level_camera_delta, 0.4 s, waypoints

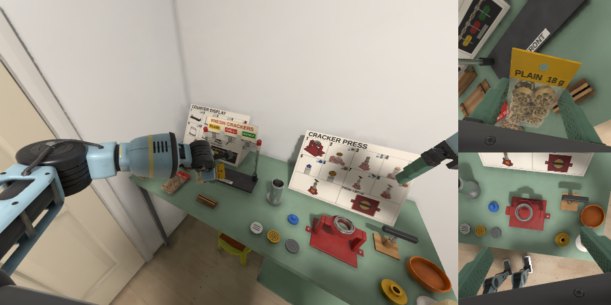R 423 243 236, 6 95 30, 99 -1 -17, 110. L -69 475 507, 8 85 52, 11 51 -85, 63. Base. Camera 637, 0 59 81, 100 0 0

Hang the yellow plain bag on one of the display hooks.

R500500500 L460470543502457455499
